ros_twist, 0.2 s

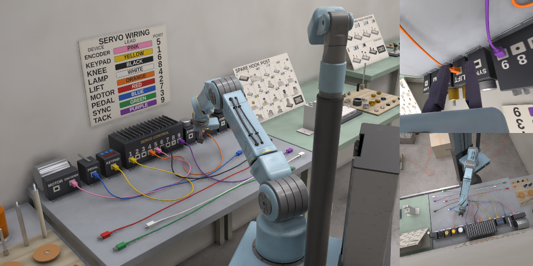R 545 -552 893, 28 -37 -89, 82 58 1, 25. Base. Camera -150 1066 1705, 36 -84 -41, -93 -38 -3

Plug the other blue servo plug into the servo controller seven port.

twist: {linear: {x: -0.155, y: -0.012, z: 0.000}, angular: {x: 0.03, y: 0.01, z: -1.19}}
gripper: {position: 0.025}
cmd_vel: {linear: {x: 0.000, y: 0.000}, angular: {z: 0.00}}
